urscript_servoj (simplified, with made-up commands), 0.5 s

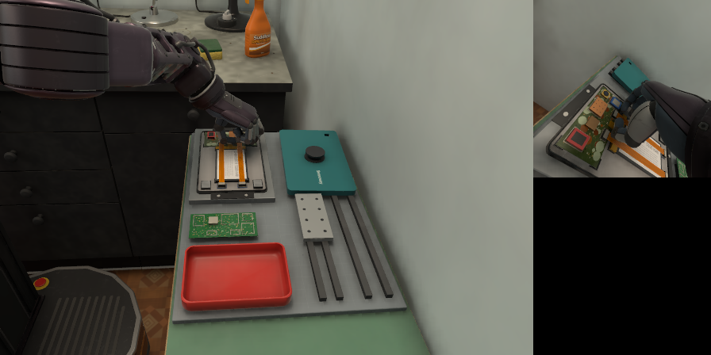R joints 95 24 -113 103 48 -65 95, 547 -23 907, 3 0 -100, 100 0 3, 7, tips 14 26 90, 15 54 92, 5 37 62, -8 34 56, -18 33 50. Torso joints 652. Base. Camera 520 -646 1317, 10 78 -61, 99 -9 5
servoj([1.6640, 0.4243, -1.9809, 1.7919, 0.8346, -1.1409, 1.6524])
rq_move(234)
set_thumb([0.014, 0.026, 0.090])
set_index([0.015, 0.054, 0.092])
set_middle([0.005, 0.037, 0.062])
set_ring([-0.008, 0.034, 0.056])
set_little([-0.018, 0.033, 0.050])
set_torso([0.652])
set_base([0.000, 0.000, 0.0000])

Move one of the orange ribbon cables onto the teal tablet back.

servoj([1.6633, 0.4198, -1.9905, 1.7878, 0.8301, -1.1341, 1.6607])
rq_move(239)
set_thumb([0.014, 0.028, 0.090])
set_index([0.015, 0.051, 0.092])
set_ring([-0.008, 0.033, 0.055])
set_little([-0.018, 0.033, 0.049])
set_base([0.000, 0.000, -0.0002])
